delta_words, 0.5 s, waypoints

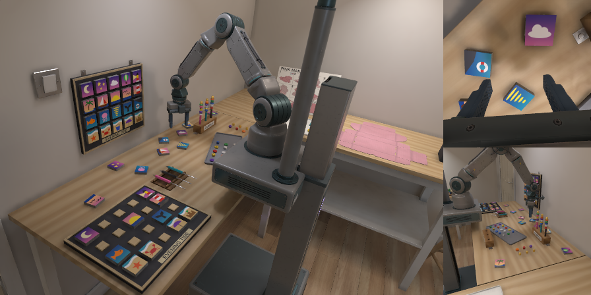R -157 644 1375, 0 100 0, 88 0 47, 70. Base. Camera 1536, 5 48 87, 100 -9 0

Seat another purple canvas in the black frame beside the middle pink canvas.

R right 9 down 45 away 72 cw 5 B500500500
